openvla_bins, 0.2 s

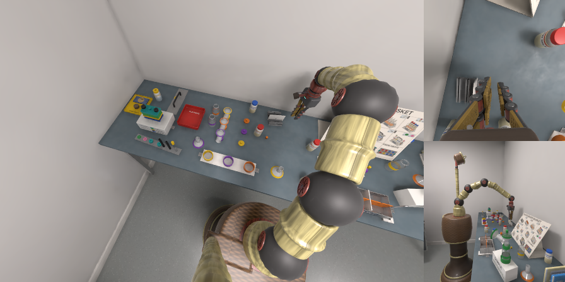R 505 -153 933, 1 48 88, 7 88 -47, 13. Base. Camera 895, 0 -47 -88

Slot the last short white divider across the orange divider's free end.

110 107 146 128 137 144 25 128 128 128
